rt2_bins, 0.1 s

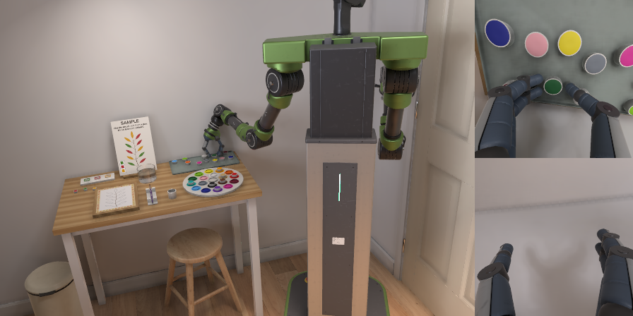R 618 -221 1156, 99 0 -13, 13 0 99, 126, tips 0 -75 146, 12 74 147, -12 74 147. L 453 662 827, 0 0 -100, -51 86 0, 35, tips 0 26 146, 12 -25 147, -12 -25 147. Base. Camera -1658 30 1746, 89 21 -40, 20 -98 -7

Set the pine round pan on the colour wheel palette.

0 128 128 128 128 128 128 0 128 128 128 128 128 128 128 128 128 128 128 128 128 128 128 217 128 128 128 128 128 128 128 128 128 128 128 128
